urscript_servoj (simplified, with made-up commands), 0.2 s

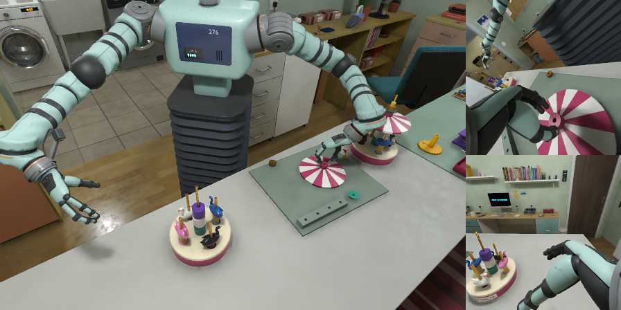R joints 75 24 -39 16 136 -82 0, 644 -120 200, -35 62 -70, 88 47 -2, 81, tips 13 -10 103, 18 89 104, 3 90 105. L joints -30 59 22 103 129 -94 -57, 221 469 73, 0 0 -100, -32 95 0, 33, tips 13 -17 104, 20 -62 105, 6 -62 105. Torso joints 321. Base. Camera 1002 263 711, -75 -12 -65, -18 98 2
right: servoj([1.3034, 0.4227, -0.6869, 0.2798, 2.3700, -1.4391, -0.0031])
right: rq_move(0)
right: set_thumb([0.013, -0.010, 0.103])
right: set_index([0.018, 0.089, 0.104])
right: set_middle([0.003, 0.090, 0.105])
left: servoj([-0.5210, 1.0235, 0.3766, 1.7978, 2.2551, -1.6430, -1.0019])
left: rq_move(152)
left: set_thumb([0.013, -0.017, 0.104])
left: set_index([0.020, -0.062, 0.105])
left: set_middle([0.006, -0.062, 0.105])
set_torso([0.321])
set_base([0.000, 0.000, 0.0000])

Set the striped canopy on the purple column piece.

left: servoj([-0.5189, 1.0234, 0.3740, 1.7959, 2.2501, -1.6413, -1.0021])
set_base([0.000, 0.000, -0.0002])
